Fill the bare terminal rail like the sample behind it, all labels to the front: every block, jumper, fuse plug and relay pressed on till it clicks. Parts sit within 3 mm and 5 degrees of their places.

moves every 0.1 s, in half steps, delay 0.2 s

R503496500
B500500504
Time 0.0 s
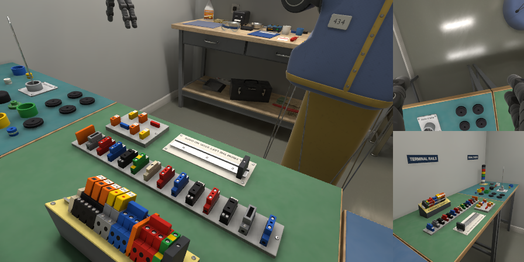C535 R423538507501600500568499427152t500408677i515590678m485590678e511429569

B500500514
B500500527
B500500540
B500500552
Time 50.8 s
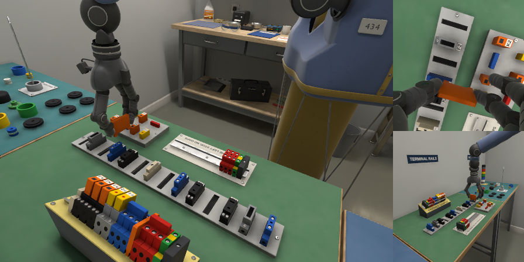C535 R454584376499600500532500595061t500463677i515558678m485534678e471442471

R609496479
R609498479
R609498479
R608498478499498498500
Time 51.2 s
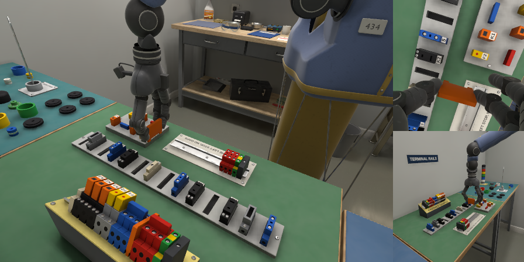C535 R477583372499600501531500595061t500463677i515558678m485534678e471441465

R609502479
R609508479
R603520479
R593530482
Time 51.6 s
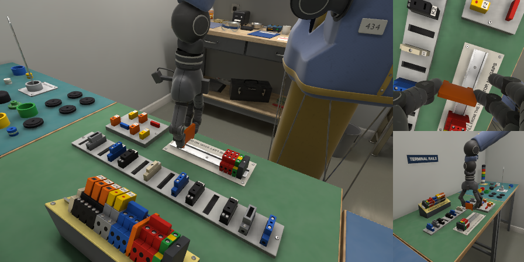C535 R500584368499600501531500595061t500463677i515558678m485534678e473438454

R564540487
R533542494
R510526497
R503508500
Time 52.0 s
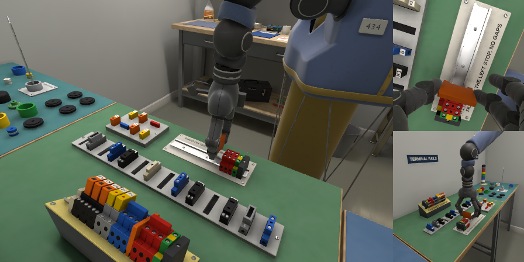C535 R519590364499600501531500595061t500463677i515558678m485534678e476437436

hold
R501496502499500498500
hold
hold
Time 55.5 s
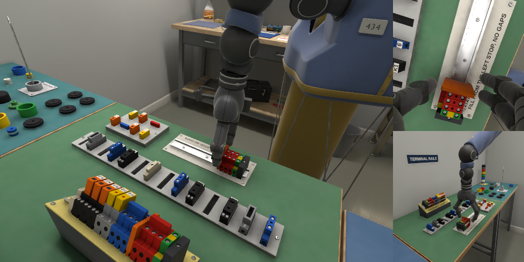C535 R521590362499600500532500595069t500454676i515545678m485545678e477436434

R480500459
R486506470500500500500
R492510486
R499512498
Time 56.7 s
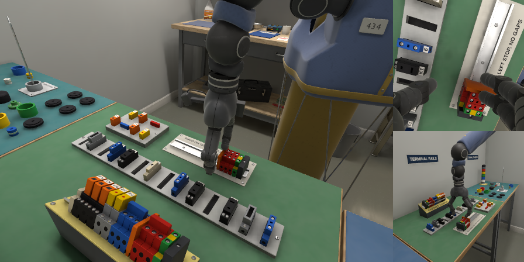C535 R516588353502600503532496595069t500454676i515545678m485545675e478435428

R503516500t500499500i500502500m500500506
R503480497m500501506
R510446490
R527430463t500499500m500501500
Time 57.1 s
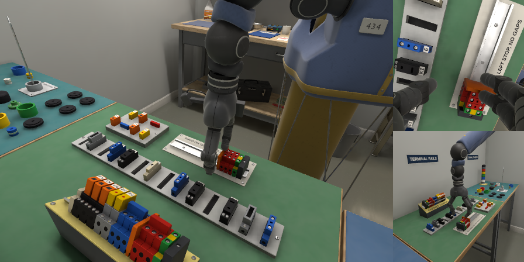C535 R516588353503600504532495595069t500454676i515545678m485545677e479435428

R544438434m500500497
R552466412
R552490402e526506408
R552502402e514530409
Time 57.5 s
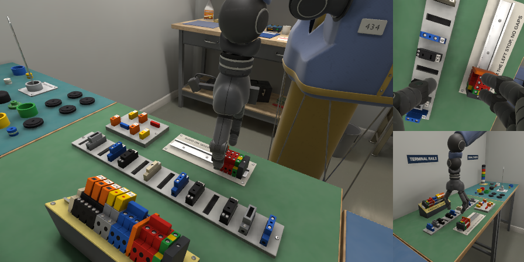C535 R521577344500600500532499595071t500453676i515546678m485546680e484427425

R552508405e521528408
R550522412
R549536420
R533546448e506550437
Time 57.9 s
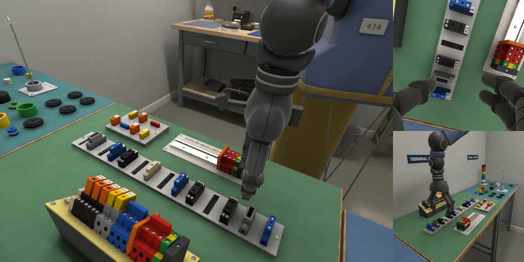C535 R531577324500600501533499595071t500452676i515546678m485546678e491429404

R514546476e476566470
R502530496
hold
hold
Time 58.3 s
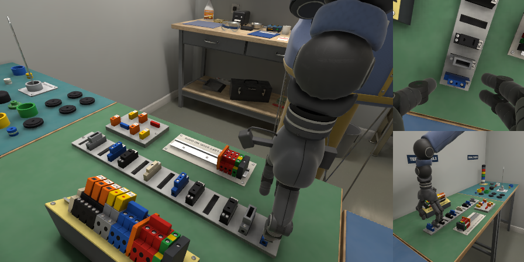C535 R538586311499600501533499595071t500452676i515546678m485546678e495437390

R504496502
R503502500
R500520500
R498536501
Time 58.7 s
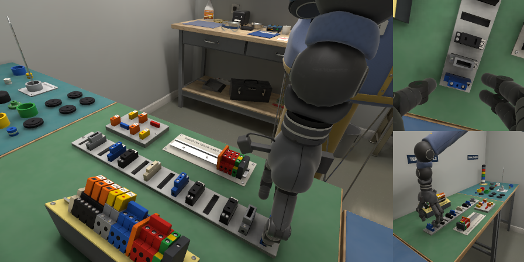C535 R539588311500600500532500595071t500452676i515546678m485546678e494439389

R501540502
R504534502
R503518503
R501504502
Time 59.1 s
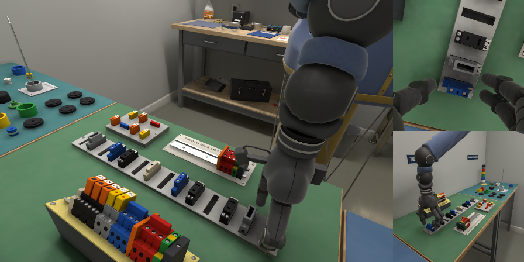C535 R538594311500600500532500595071t500452676i515546678m485546678e494442387

hold
hold
Rt500512500i500512500m500488500
Rm500486500
Rt500510500
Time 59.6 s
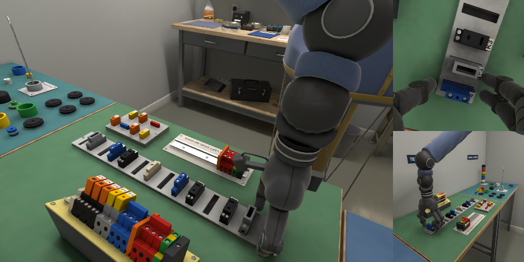C535 R538597311500600500532500595071t500452676i515546678m485546678e494444386

hold
Rt500503500m500493499
Rt500505500m500490498
Rt500507499m500488497
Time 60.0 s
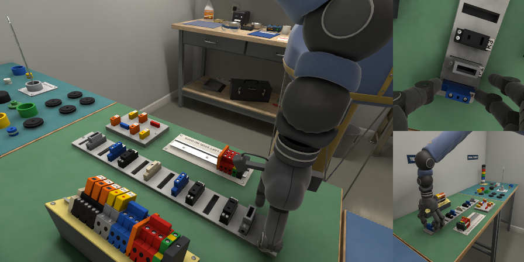C535 R538597311500600500532500595062t500462677i515558678m485536679e494444386

Rt500509499m500486497
Rt500510498m500484496
Rt500512497m500483496
hold
hold
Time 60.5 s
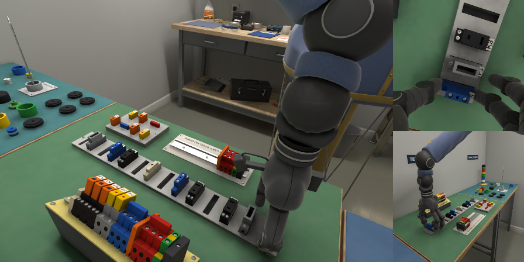C535 R538597311500600500532500595061t500463677i515558678m485534678e494444386

R503480503
R502458506
R497434515e489476537
R491424530500498500500
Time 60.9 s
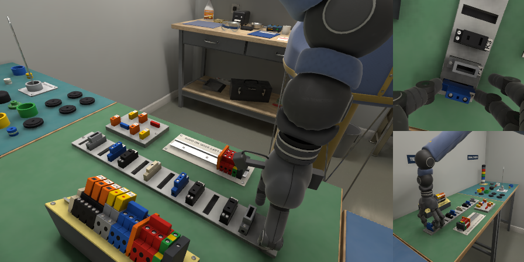C535 R538595311500600500532500595061t500463677i515558678m485535678e494443386

R484428554
R476444573
R469462586
R467476593
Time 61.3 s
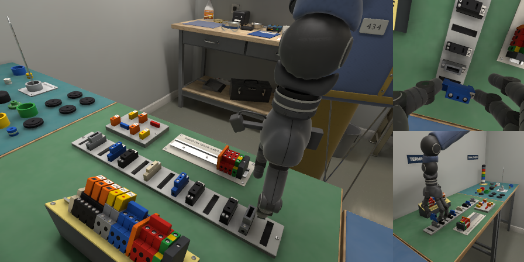C535 R535580320500600499532500595061t500463677i515558678m485535678e490436398

R468488595e456518592
R467494596e455526595
R467498596e458530598
R468500595501498502500e461534598
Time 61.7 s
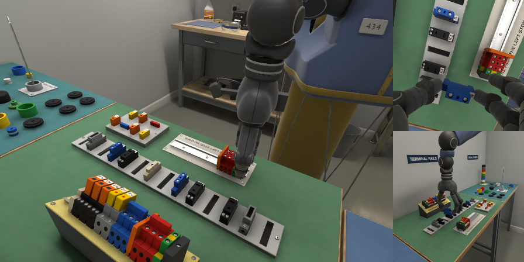C535 R528576339500600499532501595061t500463677i515558678m485535678e481435419

R470508593e463544594
R472522584e464552586
R479552557e474550541
R489576532e482546499
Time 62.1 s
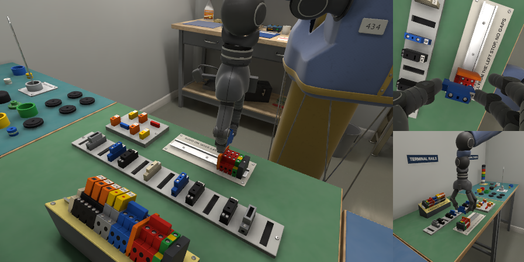C535 R520578359501600499531501595061t500463677i515558678m485535678e472443441

R499570511e488536479
R504550505501500502500e491528482
R504524505
R503506503
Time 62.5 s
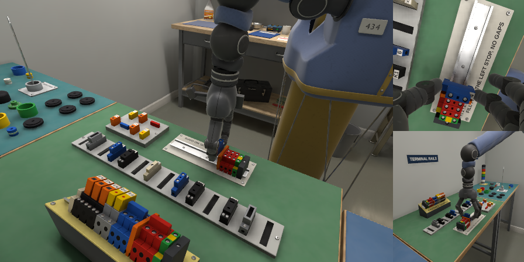C535 R518592364500600500531500595061t500463677i515558678m485535678e468451444

hold
hold
hold
hold
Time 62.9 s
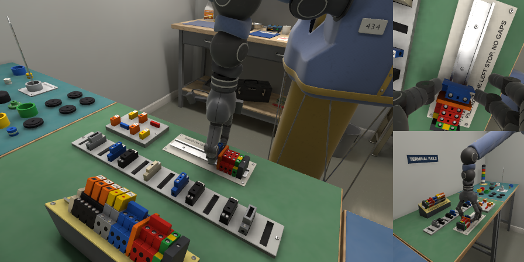C535 R518594365500600500531500595061t500463677i515558678m485535678e467453443

R506498498
R510498497500500503500
R510500497
R507502497
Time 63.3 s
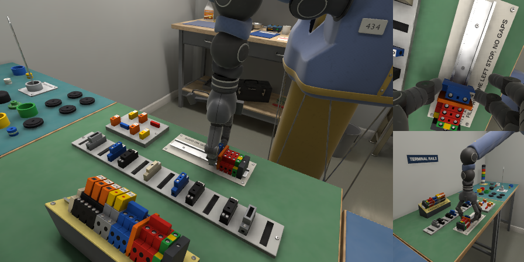C535 R518595364500600500531500595061t500463677i515558678m485535678e467453442

R504504499
R503504500
R503504500
R503502500
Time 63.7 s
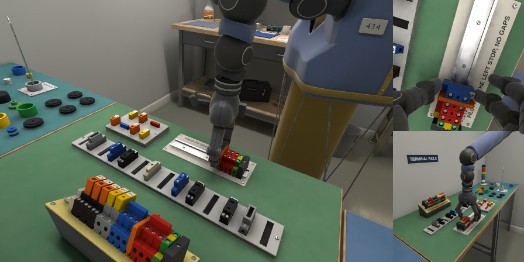C535 R519596364499600500530500595061t500463677i515558678m485535678e468452439

R503500500
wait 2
Rt500488500i500486500m500513500
Rt500480499m500520499
Rt500475498m500524499
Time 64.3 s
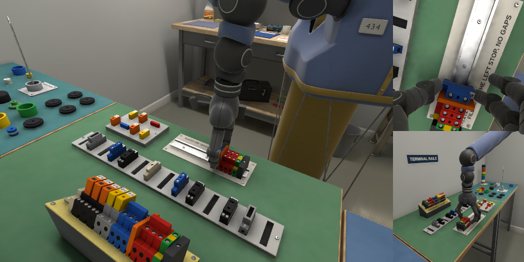C535 R519597364499600500530500595061t500463677i515558678m485535678e468452438

Rt500491500m500511500
Rt500505500i500499500m500497500
Rt500511501m500490500
Rt500509500m500491500
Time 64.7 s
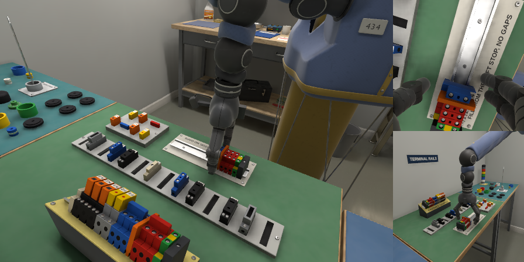C535 R519597364499600500530500595084t500443676i515545678m485555678e468452438

hold
Rt500502500
hold
hold
R503480503500502500500m500499500
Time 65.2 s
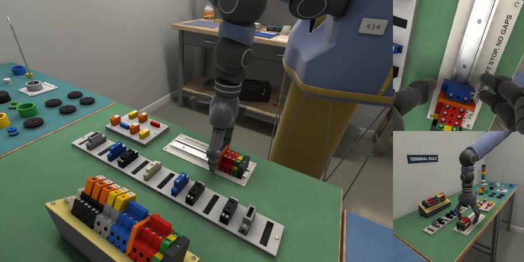C535 R519597364499600500531500595069t500454676i515545678m485545678e468452438

R501460502500502497500
R499450496500502497500
R493450488
R483464473500502500500
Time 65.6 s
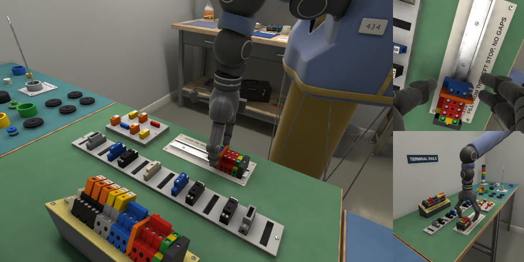C535 R519592364500600500531500595068t500454676i515545678m485545678e468451441

R476486460
R477502462
R483510473
R492512486
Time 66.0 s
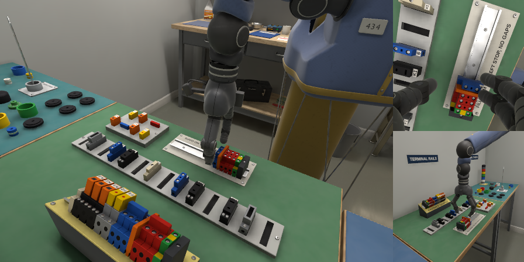C535 R515586357501600500532500595068t500454676i515545678m485545678e470447441

R499514496
R504516502
R504522502
R503524500
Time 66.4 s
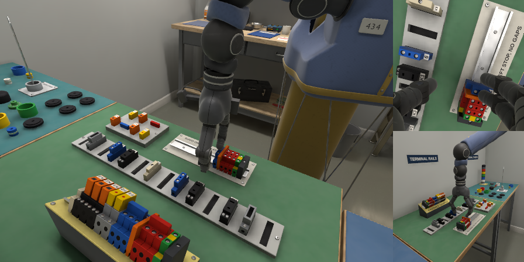C535 R513588354501600501532499595068t500454676i515545678m485544677e470447437

R503526500m500500503
Re488526504
Rm500499505
hold
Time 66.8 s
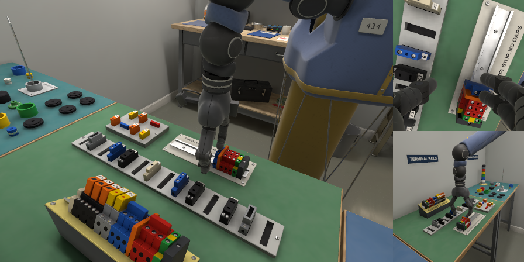C535 R513590354502600503532496595069t500454676i515545678m485545675e471447435

Rm500499506
R503516503t500498500i500502500m500500506
R498484504m500501506
R489452506
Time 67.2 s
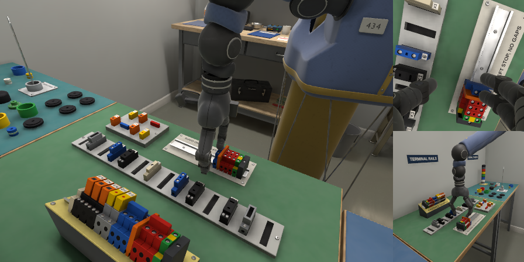C535 R513589354503600504532495595069t500454676i515545678m485545676e470448435

R463440514m500501500
R434448520m500500497
R414470520
R405488519m500500498e484538559
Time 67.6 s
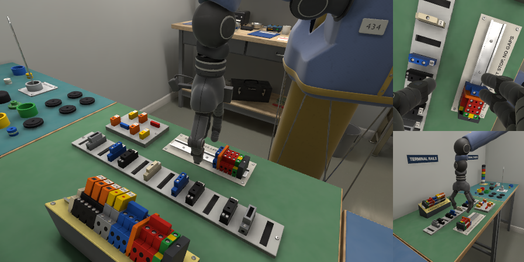C535 R507581355501600501532499595072t500452676i515546678m485546681e470447443

R401498520
R399498522
R402496522e498508532
R402498522e505486522
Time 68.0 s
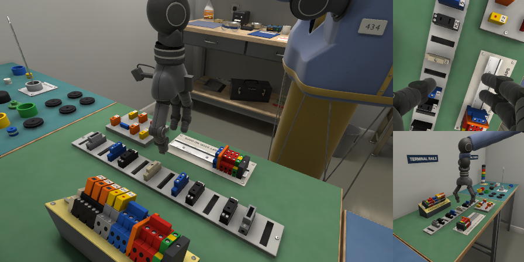C535 R486579359502600500532500595072t500452676i515546678m485546678e466454458

R401500520
R401504520
R407516521
R415526519
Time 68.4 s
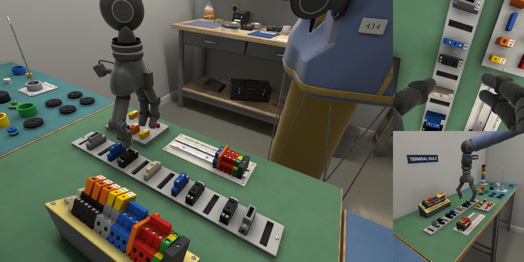C535 R465579363501600500532500595072t500452676i515546678m485546678e466454465

R444534514
R472534507
R493520503
hold
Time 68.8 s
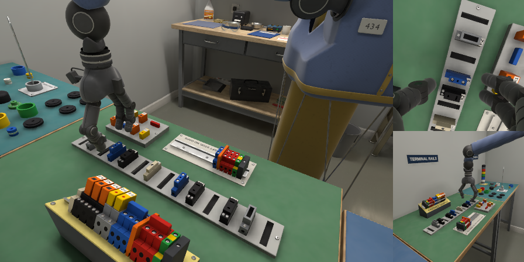C535 R450586366502600500532499595072t500452676i515546678m485546678e464458466

hold
hold
R503518500
R503538500
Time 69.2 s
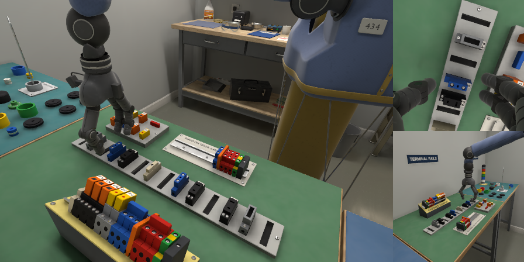C535 R449588366501600500532500595072t500452676i515546678m485546678e464459466

R503544500
R503534500
R504518502
hold
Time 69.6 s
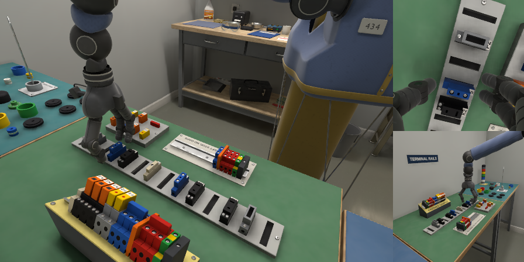C535 R449596366501600500532499595072t500452676i515546678m485546678e463462464

hold
hold
R501498502t500512500i500512500m500488500
Rm500486500
